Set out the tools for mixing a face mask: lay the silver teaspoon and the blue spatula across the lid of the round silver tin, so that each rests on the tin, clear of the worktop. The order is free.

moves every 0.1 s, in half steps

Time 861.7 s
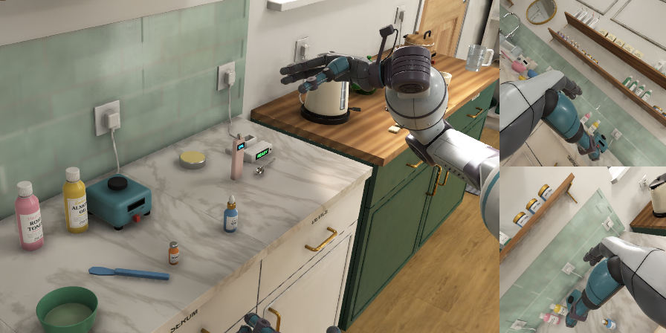C529 R532610560407530478482513597119t521486652i530630654m506630655e639666612 L524650405469504595590533528119t521513652i530370654m506370654e640736324

hold
Ri499500500m500498500
Ri497500500m500476498
Ri494500500m501446482
Ri493500499m502432454
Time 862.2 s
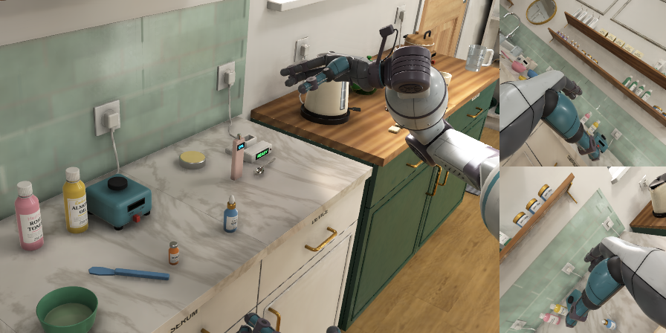C529 R532610560407530478482513597103t521486652i526629653m506591646e639666612 L524650405469504595590533528119t521513652i530370654m506370654e640736324

R500500500m502449448 L500500500
Rm502477461
hold
Rm501498492
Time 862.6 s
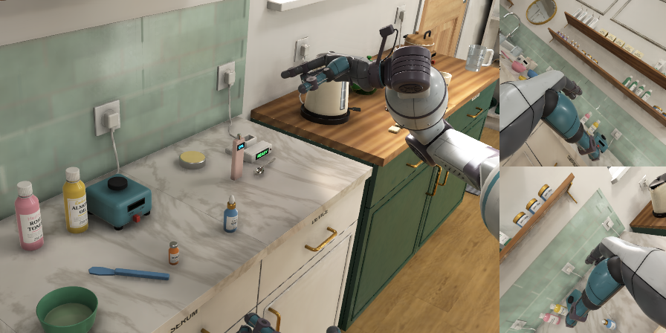C529 R532610560407530478482513597083t521486652i522625654m508555599e639666612 L524650405469504595590533528119t521513652i530370654m506370654e640736324

Ri499499500m500500494
R500506508502498498500t500503501i499496500
R498518520504492496500t500507501i499493500
R497532536506486492500t500510501i500493499
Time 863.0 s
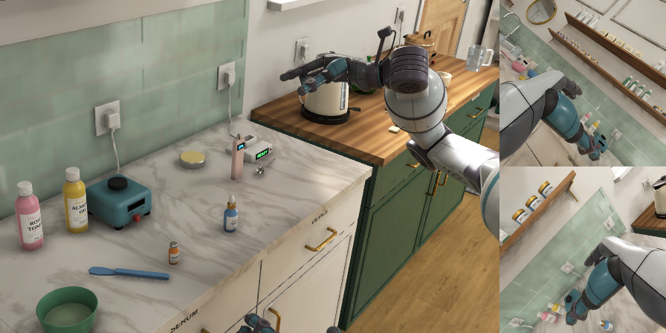C529 R532612563409533475478512597075t522491653i521618656m508555593e640670611 L524650405469504595590533528119t521513652i530370654m506370654e640736324

R497542548508482490500t500511501i500493499
R495552560510476488500t500510500i500493499
R493562570512472486500t500510500i500492500
R493568576512470484500t500511500i500490497
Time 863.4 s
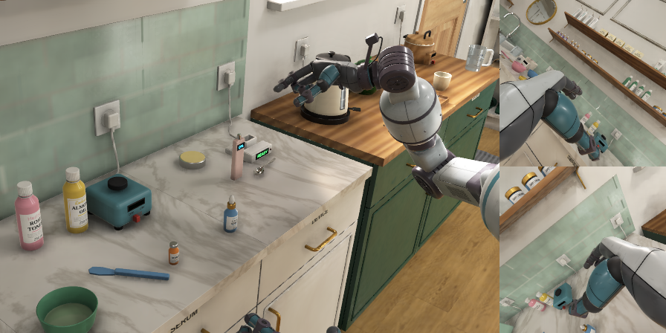C529 R531625575418544463462507592057t522504653i521608655m508555593e647689605 L524650405469504595590533528119t521513652i530370654m506370654e640736323

R495566574512470484500t500510499i501489491
R495564570514470484500t500510494i502489486
R493564568514470482500t501511487i501496492
R491562566514470482500t502510484i501497492e524504498
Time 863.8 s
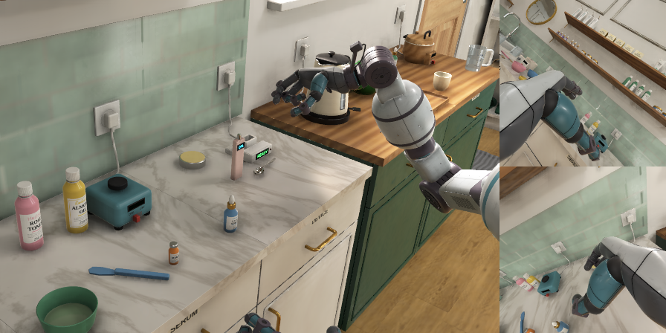C529 R531639590435558451442505582037t522518645i523596642m508555593e653698601 L524650405469504595590533528119t521513652i530370654m506370654e640736324

R491564566514470482500t502508496i501497498
R493564566516470484500t500510502i502488493m500500497
R493564564514468484500t500500498i500500498m500499500
R493566562514468482500t500503495i500498500m500500499
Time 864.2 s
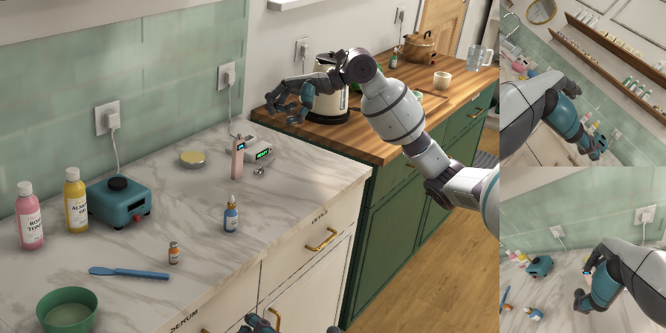C529 R530651601452568445427504568024t523526643i525588637m508555591e655696602 L524650405469504595590533528119t521513652i530370654m506370654e640736324

R491570560514470482500t501496493i500505499m500500502
R491576554516470482500i500503500
R493582548516470482500t500497498m500500501
R493586538514472482500
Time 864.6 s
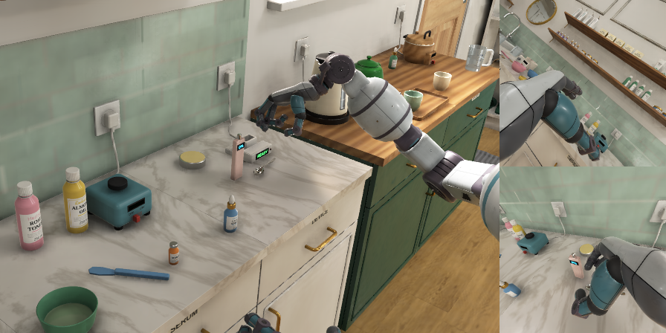C529 R529670614478580445413509548031t524523636i524594638m508555593e655691605 L524650405469504595590533528119t521513652i530370654m506370654e640736324

R494584528514472484500
R496578518512478488500
R498570512508484492500
R498556508504490494500
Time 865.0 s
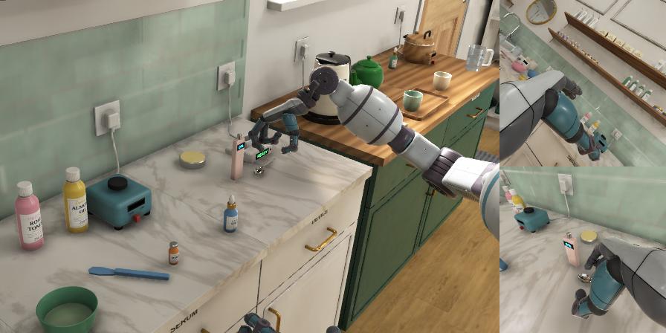C529 R529686618493585448407513535031t524523636i524594638m508555593e654688606 L524650405469504595590533528119t521513652i530370654m506370654e640736324

R498540504
R500524500502498498500
R500510500502500500500
hold
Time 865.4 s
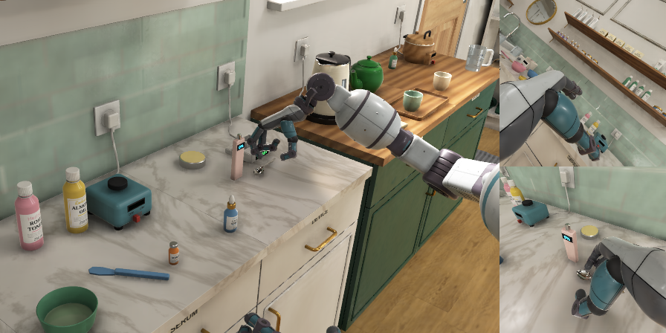C529 R528691618494586449407514534031t524523636i524594638m508555593e654689605 L524650405469504595590533528119t521513652i530370654m506370654e640736324

R500500500
hold
R498502500502502500500
R494506498504504502500
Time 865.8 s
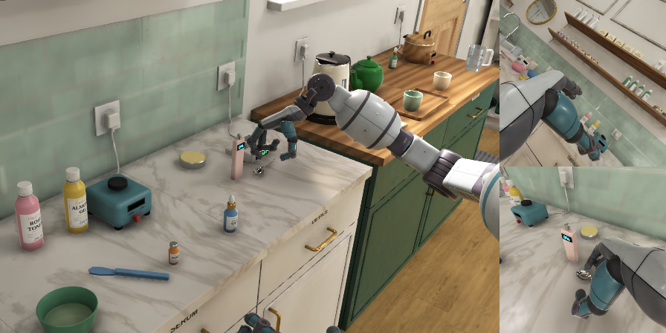C529 R528691618494586449407514535031t524523636i524594638m508555593e654690605 L524650405469504595590533528119t521513652i530370654m506370654e640736324

R488510498506508506500
R484514498508514508500
R482516496510516508500
R482518494510516508500
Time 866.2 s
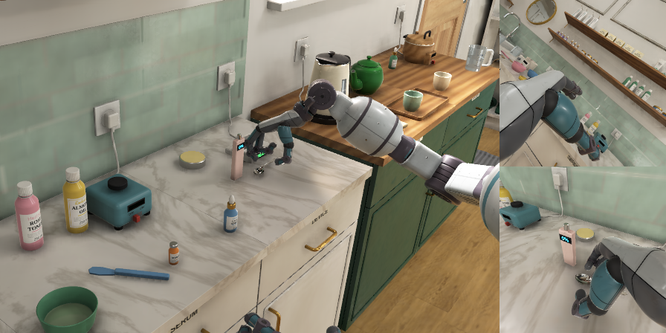C529 R525694618486588455410507543031t524523636i524594638m508554593e656693604 L524650405469504595590533528119t521513652i530370654m506370654e640736324

R482520496510516508500
R484522498510514506500
R488522498506510504500e512510494
R494528498e512510494
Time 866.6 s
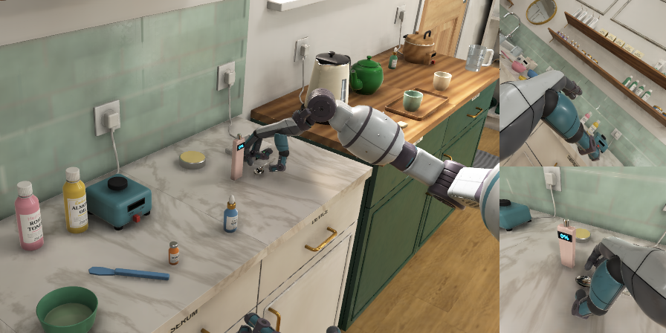C529 R521698618478590462415501552031t524523636i524594638m508554593e658696602 L524650405469504595590533528119t521513652i530370654m506370654e640736324

R496526498500502502500
R498520500
R500512500
R502506498
